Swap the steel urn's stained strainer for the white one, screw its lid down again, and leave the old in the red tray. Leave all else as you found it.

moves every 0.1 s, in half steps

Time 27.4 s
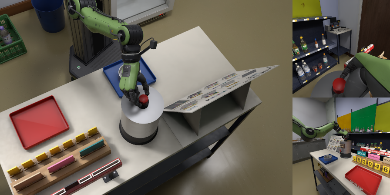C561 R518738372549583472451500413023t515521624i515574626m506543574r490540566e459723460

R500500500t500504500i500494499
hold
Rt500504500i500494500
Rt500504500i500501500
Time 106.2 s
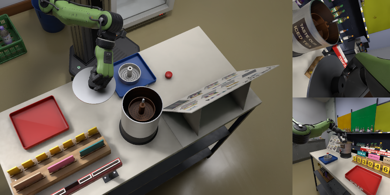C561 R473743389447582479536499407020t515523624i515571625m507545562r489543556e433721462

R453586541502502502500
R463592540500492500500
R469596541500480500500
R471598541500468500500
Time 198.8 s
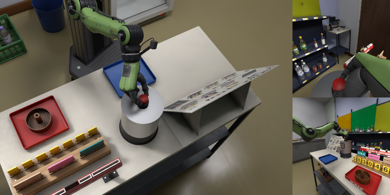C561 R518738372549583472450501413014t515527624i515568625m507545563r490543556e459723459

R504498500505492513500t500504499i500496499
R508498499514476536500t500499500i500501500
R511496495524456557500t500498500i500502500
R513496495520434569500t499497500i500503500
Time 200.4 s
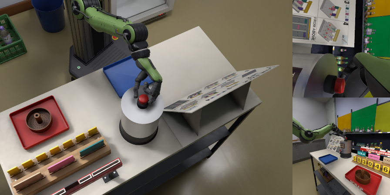C561 R519738373469564430592500460023t515520624i515573625m507543574r490541566e462727464

hold
Rt500504500i500496500
Ri500495500
R500500500500500500500t500504500i500495500
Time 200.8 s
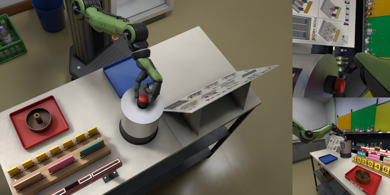C561 R519738373469564430591500460019t515523624i515571625m507543574r490540566e462727464

Rt500504500i500499500
hold
Rt500499500i500498500
Rt500505499i501491498m500500499r500500499
Rt501512497i502485496m500500497r500500497
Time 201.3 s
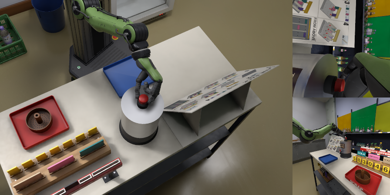C561 R519738373469564430592500460016t515526624i515569626m507543574r490540566e462727464

R500500500504504498500t501516496i502482495
R500498498520520488500m500500497r500500497
R501496494537540478500m500500497r500500497
R499494490549562463500t502515496m500500497
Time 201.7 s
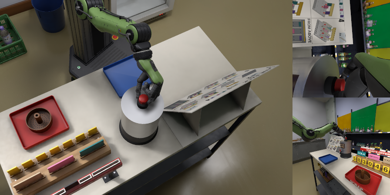C561 R519738373466576444585499447014t514527624i515568625m507543570r490540562e467723461

R497494488552580452500m500500497r500501497
R493494489545590445500m500500497
R491496493535594442500t503515496m500500497r500501497
R489498495521596438500
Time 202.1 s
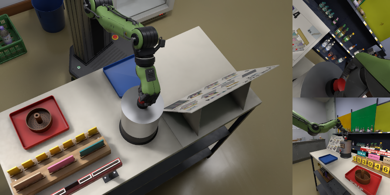C561 R519737372481598492536499407014t514527624i515568625m507543566r490541558e475712454

R488500499509596437500m500501498r500501498
R487502505498594431500
R487504507488586428500
R489504509480566431500m500501499r500501499
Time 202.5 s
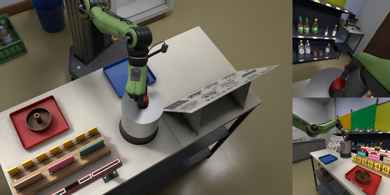C561 R518738372527596490469499405014t515527624i515568625m507544564r490542556e468716455

R491504509477544441500
R495502507484520464500
R500500504494506485500
hold
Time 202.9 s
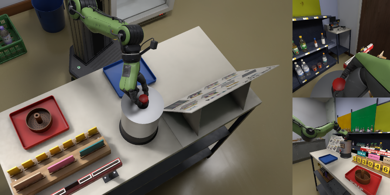C561 R518738372548583473450501413015t515527624i515568625m507545563r490543556e459723459

hold
R502498502502496504500t501511497i502487497
R504498502505492513500t501504499i501496499
R508498499514478534500t500499500i500501500
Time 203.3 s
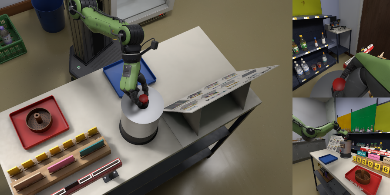C561 R518738372546585475452500412015t516527624i515569625m507545563r490543556e460722459

R511496495524458557500t500498500i500502500
R513496495520434569500t499497500i500503500
R512496497512416570500t499496500i500503500
R510498501500406568500
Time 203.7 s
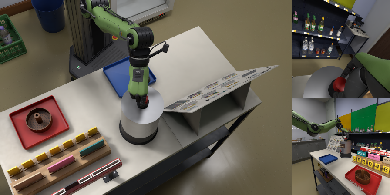C561 R519738372507600499495499400021t515524624i515573625m507545563r490543556e472713454

R508498503490404565500
R507502507479404562500t500498500m500499504r500499503
R507504509467406559500m500498507r500497506
R505506511458414553500m500498507r500498508
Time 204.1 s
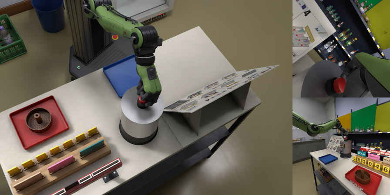C561 R519738373469592475561499421023t515521624i515574625m507544567r490541559e473716456

R503506510452426545500m499500506
R499506510454440535500r500500504
R497504508461456526500m500500502
R499502506476474513500m500500502
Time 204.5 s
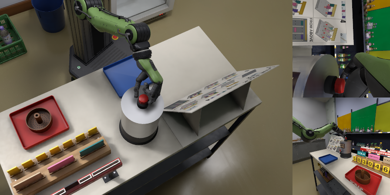C561 R519738373468568434590500456023t515521624i515574625m506543573r490540565e463726463

Rr500500501
hold
hold
Rt500503500i500496500
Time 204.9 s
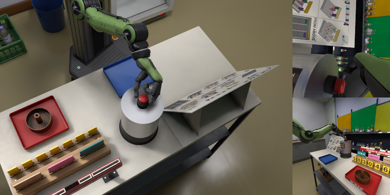C561 R519738373469564430592500460023t515521624i515574625m506543574r490540566e462727464

Rt500504500i500495500
R500500500500500500500i500495500
Rt500503500i500495500
Rt499503501i500499500
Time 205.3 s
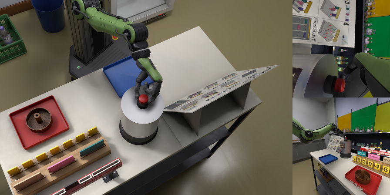C561 R519738373469564430592500460017t515525624i515570626m506543574r490540566e462727464

hold
Rt500501499i501495499
Rt501507497i501488497m500500498r500500498
Rt501514496i502482495m500500497r500500497
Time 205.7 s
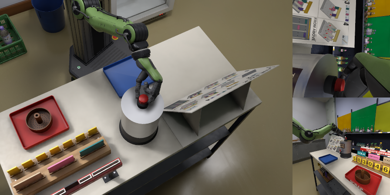C561 R519738373469564430592500460015t515526624i515569625m506543574r490540566e462727464

Rt502515496i503481495m500500497
R500498502504504498500m500500497r500500497
R500496498519520490500m500500497r500500497
R501496494537540478500m500500497
